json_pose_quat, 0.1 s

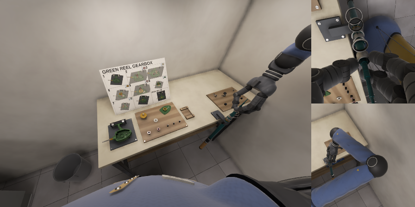R 469 -459 154, -23 37 -90, -97 -15 18, 7, tips 0 -18 176, 15 18 178, -15 5 176. Base. Camera 131 -10 592, 66 -1 -75, -2 -100 -1
{"arm": {"position": [0.469, -0.459, 0.154], "rotation": [0.063, -0.729, 0.648, 0.213], "gripper": 0.007, "thumb": [0.000, -0.018, 0.176], "index": [0.015, 0.018, 0.178], "middle": [-0.015, 0.005, 0.176]}, "base": [0.000, 0.000, 0.000]}

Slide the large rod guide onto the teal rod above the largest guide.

{"arm": {"position": [0.469, -0.458, 0.153], "rotation": [0.069, -0.729, 0.646, 0.213], "gripper": 0.000, "thumb": [0.000, -0.013, 0.174], "index": [0.015, 0.009, 0.175], "middle": [-0.015, 0.005, 0.175]}}
